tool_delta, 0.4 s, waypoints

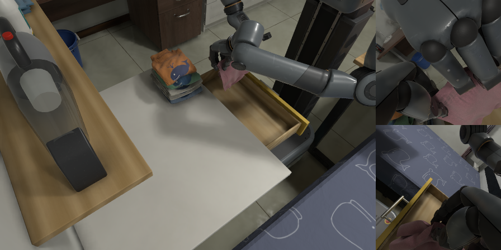R 204 626 781, 0 100 0, 60 0 -80, 1, tips 15 41 122, 25 59 124, 6 59 124, -13 55 121. L 128 656 729, 1 100 1, 58 1 -81, 0, tips 17 -36 125, 24 -51 125, 6 -52 127, -13 -48 121. Base. Camera 1496, 0 82 57, 100 0 0

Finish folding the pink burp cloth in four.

R480553464500500500499t504520491i499486495m500493497r500499500 L485551438t503472490i499511495m500510495r499500500 B500500500
